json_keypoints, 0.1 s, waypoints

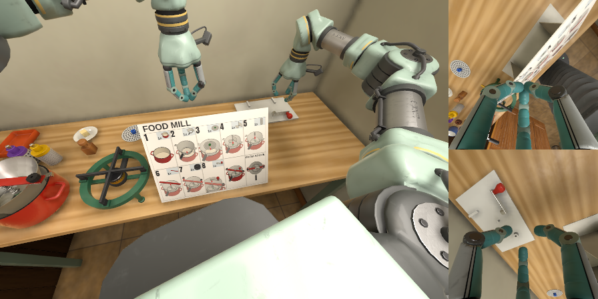R 546 -523 201, 7 -1 -100, -33 94 -4, 43, tips 0 -30 146, 26 15 147, -26 14 147. L 486 -104 345, 0 1 -100, -57 -82 -1, 2, tips 0 10 145, 7 -4 145, -8 -3 145. Base. Head -24 52. Camera 92 -40 599, 56 -25 -79, -41 -91 -1
{"right": {"points": [537.0, -521.3, 320.4, 556.1, -552.8, 201.9, 534.9, -493.3, 199.5], "thumb": [0.0, -29.8, 146.3], "index": [25.6, 14.8, 146.7], "middle": [-25.6, 14.4, 147.0]}, "left": {"points": [485.6, -105.4, 465.1, 479.5, -113.2, 345.0, 491.8, -95.5, 345.2], "thumb": [0.0, 9.7, 145.4], "index": [7.0, -3.7, 144.6], "middle": [-8.1, -3.3, 144.9]}, "base": [0.0, 0.0, 0.000], "head": [-0.420, 0.906]}

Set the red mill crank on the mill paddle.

{"right": {"points": [537.9, -515.0, 322.9, 556.8, -546.8, 204.4, 535.6, -487.2, 201.9], "thumb": [0.0, -29.9, 146.3], "index": [25.6, 15.2, 146.6], "middle": [-25.8, 14.4, 147.0]}, "left": {"points": [486.5, -98.5, 465.1, 479.5, -107.4, 345.1, 493.0, -88.0, 345.2], "thumb": [0.0, -3.4, 137.8], "index": [-8.7, 5.4, 133.7], "middle": [8.0, 5.2, 133.8]}, "base": [12.9, -34.2, -0.018], "head": [-0.410, 0.909]}
